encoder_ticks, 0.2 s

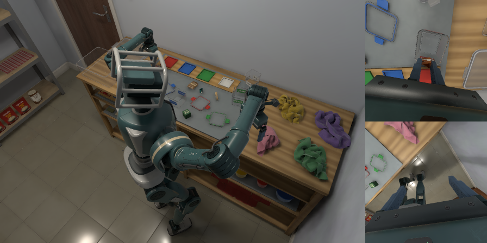R joints -16 134 35 105 -47 90 -146, 384 -289 368, 0 0 -100, 0 -100 0, 110. L joints 122 97 -117 76 -94 94 -8, 311 661 147, 0 -1 -100, -22 97 -1, 23. Torso joints 421. Base. Camera -110 -761 1254, 24 58 -78, 88 -47 -9
1863,3568,2442,3239,1514,3067,390,110,3431,3156,722,2914,973,3113,1962,23,421,0,0,2048

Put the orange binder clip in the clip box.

1864,3568,2442,3239,1514,3067,390,110,3427,3154,722,2900,974,3107,1962,20,421,0,0,2048
